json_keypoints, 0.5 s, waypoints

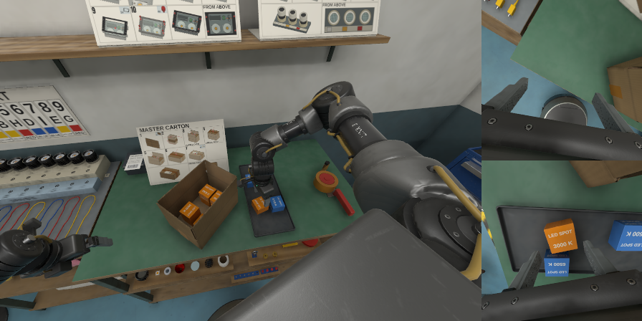R 450 -329 94, -1 -8 -100, 100 -6 0, 72. L 485 268 203, 31 -10 -94, -3 -99 10, 110. Base. Head -29 45. Camera 121 -41 752, 61 -34 -71, -49 -87 0
{"right": {"points": [451.1, -319.2, 213.7, 404.3, -326.1, 94.2, 496.3, -331.5, 94.0]}, "left": {"points": [447.4, 280.4, 316.2, 482.9, 203.3, 209.4, 486.8, 332.6, 196.4]}, "base": [0.0, 0.0, 0.000], "head": [-0.510, 0.791]}

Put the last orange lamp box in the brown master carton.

{"right": {"points": [450.4, -317.3, 159.7, 404.3, -324.9, 39.9, 496.4, -330.3, 40.4]}, "left": {"points": [448.0, 281.3, 315.4, 483.1, 204.2, 208.4, 487.2, 333.5, 195.6]}}
